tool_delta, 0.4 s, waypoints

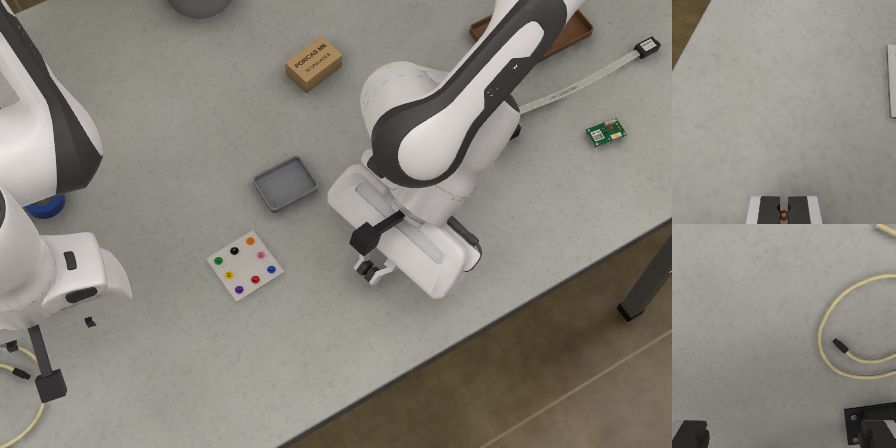R -296 1094 402, 4 100 -2, -95 3 -32, 80. L 68 1205 527, -52 69 -51, -70 0 71, 4. Camera 1248, 2 90 44, 100 -2 0

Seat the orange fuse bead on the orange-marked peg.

R500500500 L530599531484500515501
